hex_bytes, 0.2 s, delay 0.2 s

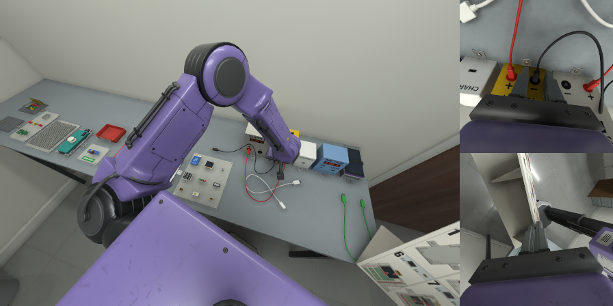R 676 369 -112, -39 87 -31, -68 -50 -53, 2. L 207 600 371, 11 92 36, -95 0 30, 32. Base. Head 32 56. Camera 651, 0 83 56, 100 0 0

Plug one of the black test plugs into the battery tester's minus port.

800800800800800800FFF81B8CA6427C380076CA9A800800800800800
